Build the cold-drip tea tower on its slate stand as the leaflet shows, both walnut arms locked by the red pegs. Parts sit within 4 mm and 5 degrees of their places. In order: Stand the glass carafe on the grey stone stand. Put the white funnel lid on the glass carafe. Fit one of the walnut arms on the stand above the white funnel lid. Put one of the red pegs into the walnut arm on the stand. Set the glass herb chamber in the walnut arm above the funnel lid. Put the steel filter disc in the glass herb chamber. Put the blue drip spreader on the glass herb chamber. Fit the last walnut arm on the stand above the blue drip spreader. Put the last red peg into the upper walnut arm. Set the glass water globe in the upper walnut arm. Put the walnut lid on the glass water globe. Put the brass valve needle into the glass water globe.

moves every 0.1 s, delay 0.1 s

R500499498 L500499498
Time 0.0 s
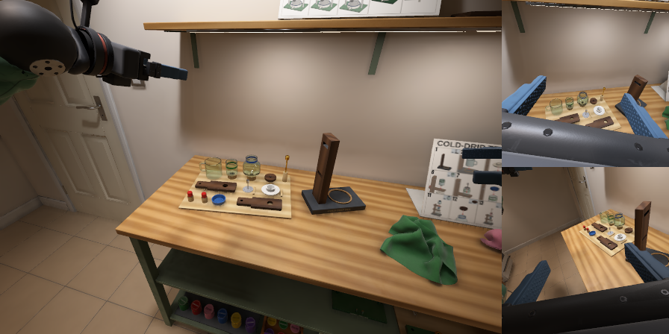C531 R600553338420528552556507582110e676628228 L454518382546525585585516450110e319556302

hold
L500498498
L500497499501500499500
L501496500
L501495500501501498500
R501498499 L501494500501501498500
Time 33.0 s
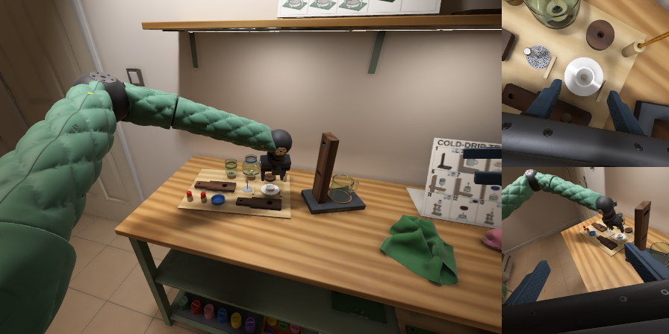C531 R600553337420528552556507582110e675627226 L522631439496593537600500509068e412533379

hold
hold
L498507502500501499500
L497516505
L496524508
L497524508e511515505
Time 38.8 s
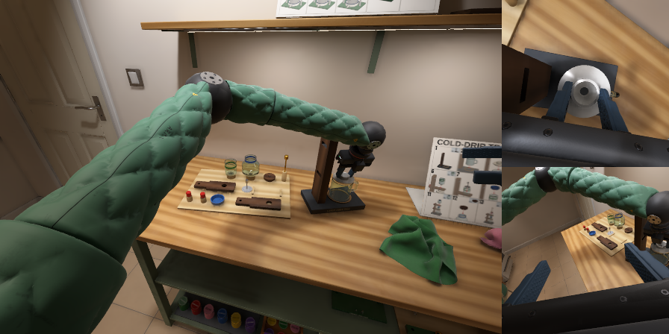C531 R599553337420528552556507582110e674627227 L590622429497593538600500508038e473534379

hold
hold
hold
L499499500500500500518
hold
L499499499
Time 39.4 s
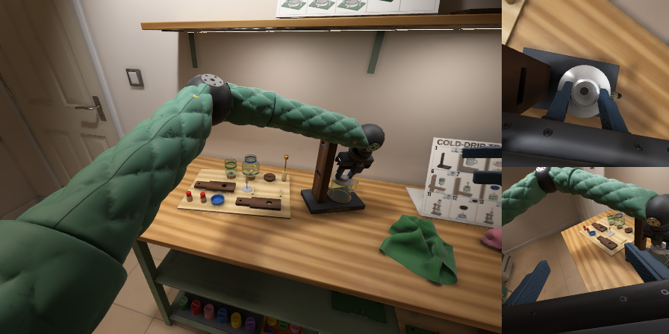C531 R599553337420528552556507582110e674627227 L590623429497593538600500508039e473534380

hold
hold
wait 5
L499488494
L500479487
L501477474500503500500
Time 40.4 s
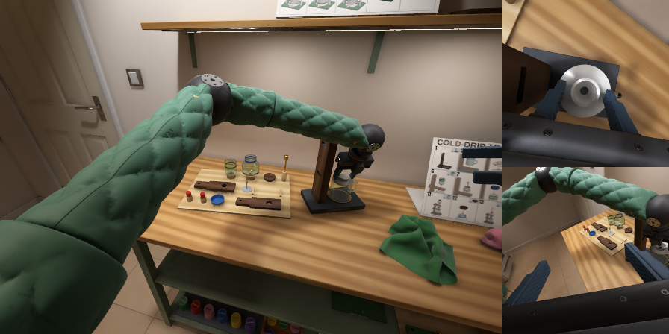C531 R599553337420528552556507582110e674627227 L590620428497592538600500508056e472532379

L502483462500507500500e501489497
L501489460500512500500
L499495463500517500500
L494500468500519500500
L491501469500520500528
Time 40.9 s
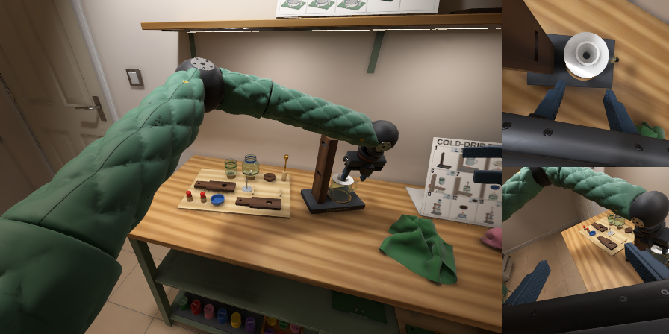C531 R599553337420528552556507582110e674627227 L591614413503592538600500493056e468526379

L487502471499520500500
L484502472499521500500e479503504
L478504475500520500500
L474504477500520500500
L469504482500520500500
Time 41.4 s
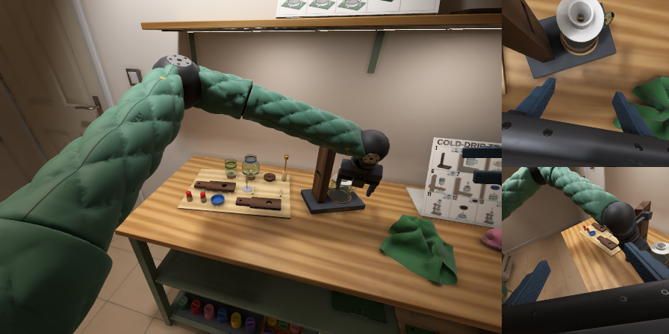C531 R599553337420528552556507582110e674627227 L583617397517592535589501455084e451525381

L465504486499520500500
L460505491499520500500e455509502
L455506495499520500500e451509500
L451505500500520500500e447511498
L446505505500520500500e442513495
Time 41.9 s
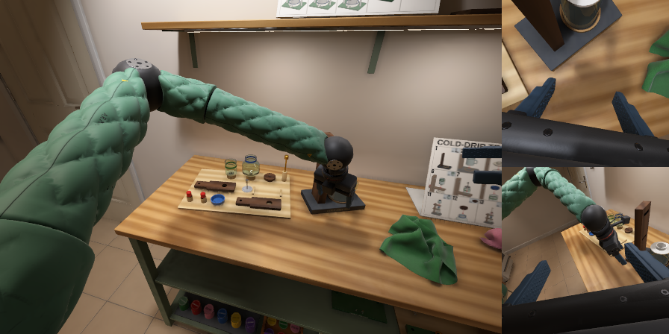C531 R599553337420528552556507582110e674627227 L567620392527593527570500429084e432527381

L444505510500519500500e442514492
L446505514500518500500e445515490
L447505517500517500500e448515488
L447505520500516500500e452517487
L447504523500515500500e455518486
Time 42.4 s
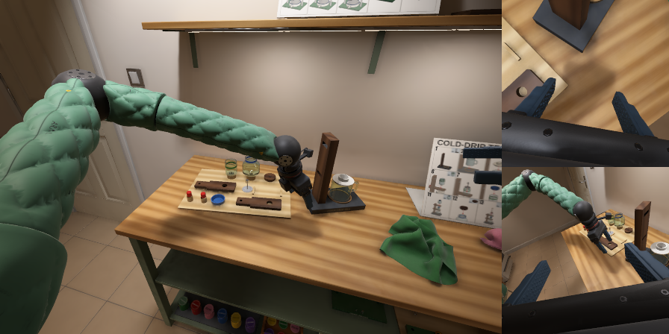C531 R600553337420528552556507582110e675627227 L537623398535592516540500408084e395533374

L449503525500514500500e460517486
L449504527500514500500e464517486
L450505528500514501500e469517487
L452504530500514501500e473517488
L453504532500514500500e479517490
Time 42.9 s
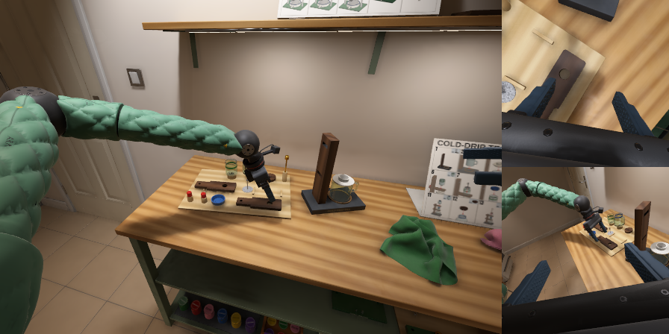C531 R600553337420528552556507582110e675628226 L514626411537593507518500402084e378540367

L455504533500513500500e483517492
L454504536500513500500e487517494
L456503537501512500500e493512497
L457505539501510500500
L461504540501507500500
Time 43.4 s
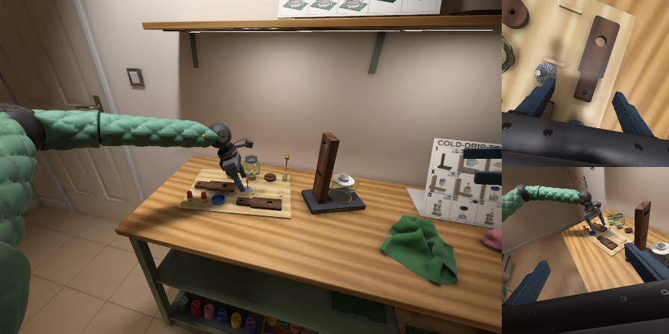C531 R600553337420528552556507582110e675628226 L489629430538593498493500400084e367547361

L463505540500505501500
L470504535500504501500
L479502526
L488500514
hold
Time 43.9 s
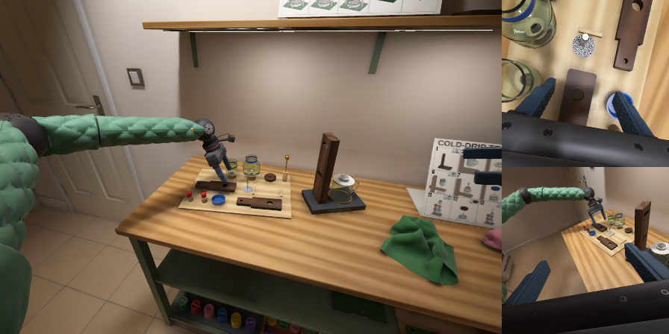C531 R600553337420528552556507582110e675628226 L474631447537593494486500401084e367551361

L500498499
hold
hold
hold
L500499499
L501499499
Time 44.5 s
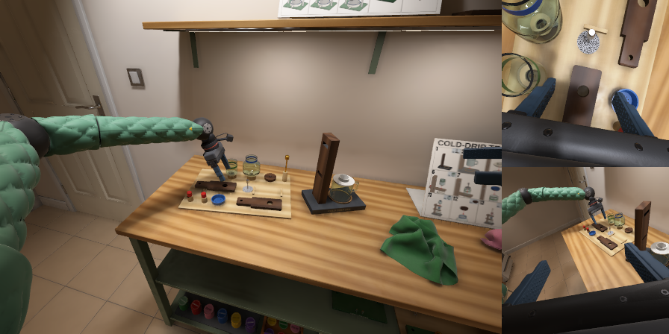C531 R600553337420528552556507582110e675628226 L473631448537593495486500401084e367552361

hold
hold
hold
L500507498501500503500e512498508
L501516498501500507500e517498511
L502522498502500510500
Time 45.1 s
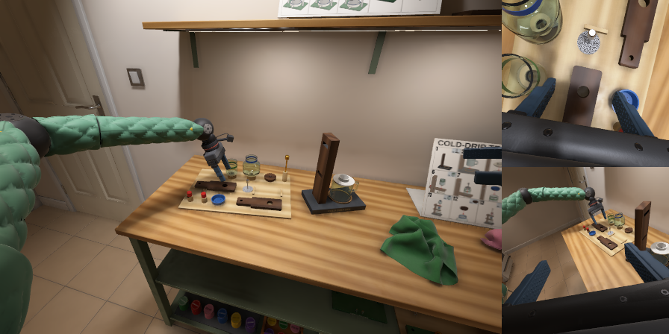C531 R600553337420528552556507582110e675628226 L474633448536593495486500401084e368551362

L502523498502499511500
L502521497501499509500
L502517498500500505500
L502514498500500502500
L502513498501500501500
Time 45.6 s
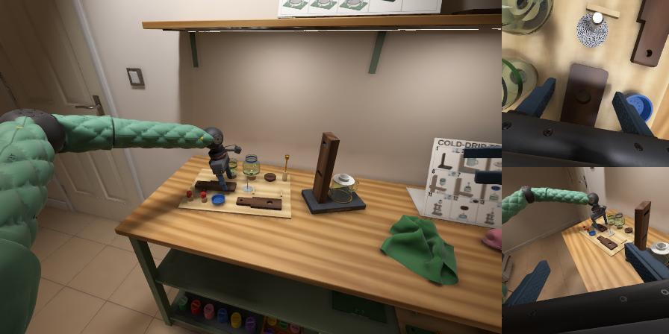C531 R600553337420528552556507582110e675627226 L475644447521598497487500401084e375551366

L501506499
hold
hold
L500499499500500500460
L500499499500500500460
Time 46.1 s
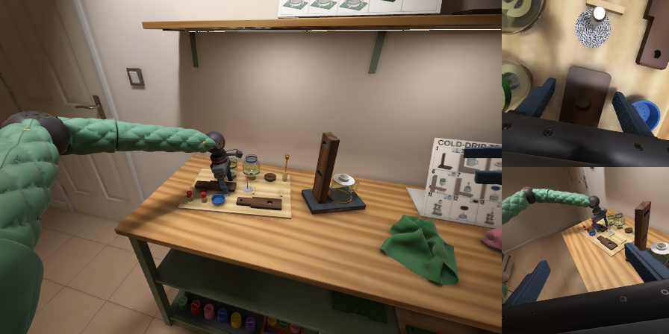C531 R600553337420528552556507582110e675627226 L475647447521598498487500401084e375552366

L500499499500500500460
L500498499500500500460
L500498499500500500490
L500498499500500500490
L499498499500500500490
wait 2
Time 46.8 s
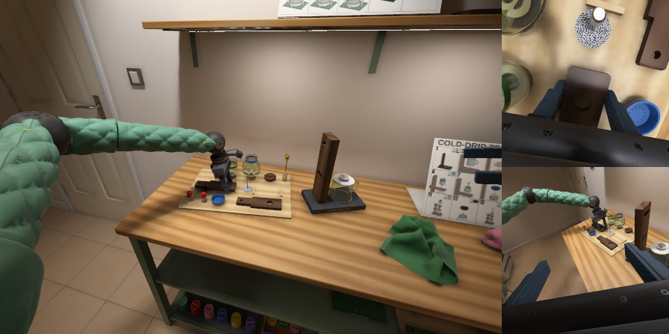C531 R600553337420528552556507582110e675627226 L475647447521598497487500401058e376552367

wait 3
L500487499
L502475498e506491503
L508462493e504485501
L515456486500499500500e506483502
L523453481500498500500e507483502
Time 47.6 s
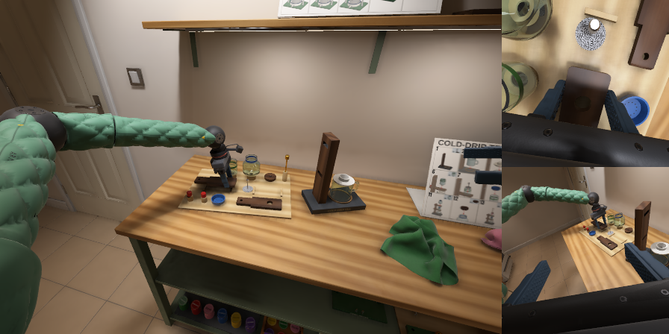C531 R600553337420528552556507582110e675627226 L477640446521598497487500401058e375548366

L528454478500498500500e511482504
L532455477500498500500e514481505
L534457476500498500500e516482506
L537458475499498500500e520483508
L536460475e521483508
